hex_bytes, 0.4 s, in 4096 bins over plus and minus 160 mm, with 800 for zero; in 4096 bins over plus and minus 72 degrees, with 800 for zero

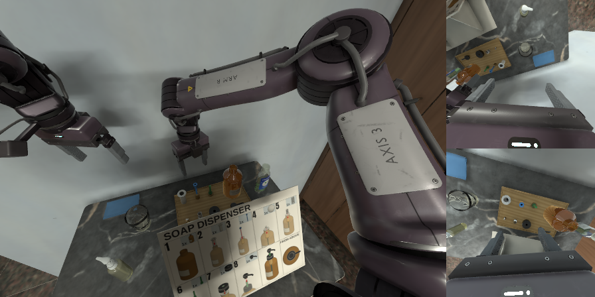R -102 390 386, 1 100 0, 78 0 62, 74. L -315 263 293, 2 97 23, -100 0 9, 110. Base. Camera 652, 0 62 78, 100 0 0

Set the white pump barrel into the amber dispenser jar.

A0763CBF480280163C7D8903A389468B16CA9F8000800800800
